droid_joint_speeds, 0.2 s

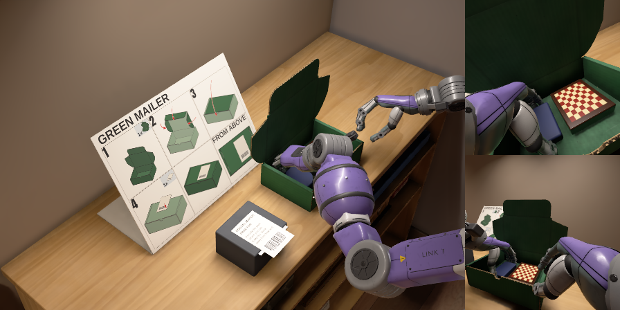R joints 36 58 -25 124 33 -37 64, 506 -164 106, 28 55 -78, 95 -7 29, 26, tips 15 26 125, 21 67 125, 4 67 125, -13 68 122. L joints 72 16 -52 85 26 -68 48, 600 -7 21, -2 -21 -98, -99 10 0, 77, tips 15 -2 124, 21 -93 125, 4 -94 125, -12 -93 122. Torso joints 410. Base. Camera 150 934 1035, 42 -60 -68, -82 -58 0

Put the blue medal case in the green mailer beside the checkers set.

[0.00, 0.00, 0.00, 0.00, 0.00, 0.00, 0.00, 0.73, 0.000, 0.000, 0.000, 0.000, 0.000, 0.000, 0.000, 0.000, 0.000, 0.000, 0.000, 0.000, 0.00, 0.00, 0.00, 0.00, 0.00, 0.00, 0.00, 0.13, 0.000, 0.009, 0.000, 0.000, 0.000, 0.000, 0.000, 0.000, 0.000, 0.000, 0.000, 0.000, 0.000, 0.000, 0.000, 0.00]
